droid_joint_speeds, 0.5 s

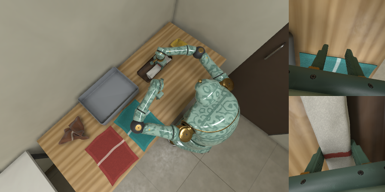R joints 126 15 -99 66 -113 110 -77, 673 -98 43, -1 -1 -100, 100 2 -1, 55. L joints 133 41 -84 116 -113 126 -57, 489 160 121, -1 2 -100, -100 -1 1, 39. Torso joints 89. Base. Camera 273 464 1180, 25 -22 -94, -71 -70 -2

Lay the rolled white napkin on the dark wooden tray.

[-0.03, -0.17, -0.05, -0.40, 0.02, 0.01, -0.24, 0.52, 0.00, 0.00, 0.00, 0.00, 0.00, 0.00, 0.00, 0.64, 0.000, 0.000, 0.000, 0.000]
